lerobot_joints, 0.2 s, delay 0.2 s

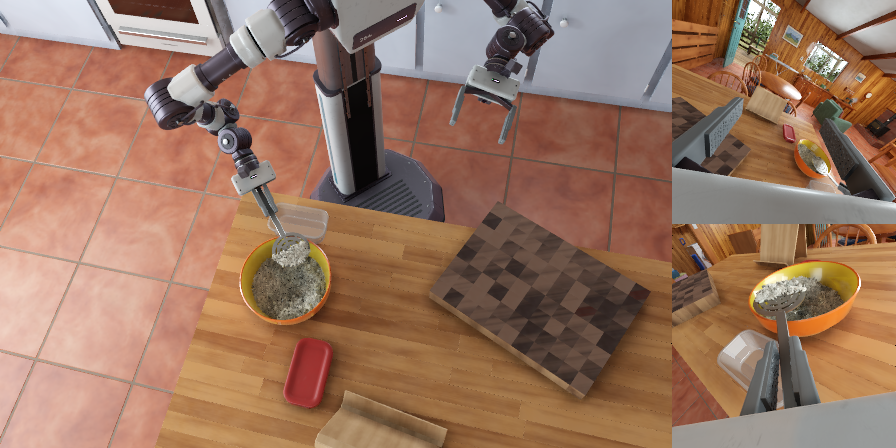R joints -24 75 -81 110 84 -6 -124, 258 -452 108, 91 -6 -40, -7 -100 0, 15. L joints 29 29 -18 137 -50 -31 -92, 501 4 429, 63 -78 -7, -74 -62 25, 104. Torso joints 934. Camera 1129 -603 1679, -43 16 -89, 51 85 -9
{"right_j1.pos": -23.7, "right_j2.pos": 74.5, "right_j3.pos": -80.9, "right_j4.pos": 110.4, "right_j5.pos": 83.6, "right_j6.pos": -6.0, "right_j7.pos": -124.2, "right_grip.pos": 14, "left_j1.pos": 29.4, "left_j2.pos": 28.9, "left_j3.pos": -18.2, "left_j4.pos": 137.1, "left_j5.pos": -50.0, "left_j6.pos": -31.1, "left_j7.pos": -91.7, "left_grip.pos": 100, "t1.pos": 933.6}

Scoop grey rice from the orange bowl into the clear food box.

{"right_j1.pos": -39.8, "right_j2.pos": 67.3, "right_j3.pos": -66.3, "right_j4.pos": 113.3, "right_j5.pos": 84.2, "right_j6.pos": -1.0, "right_j7.pos": -132.6, "right_grip.pos": 0, "left_j1.pos": 29.3, "left_j2.pos": 28.8, "left_j3.pos": -18.2, "left_j4.pos": 137.1, "left_j5.pos": -49.9, "left_j6.pos": -31.1, "left_j7.pos": -91.8, "left_grip.pos": 100, "t1.pos": 933.6}
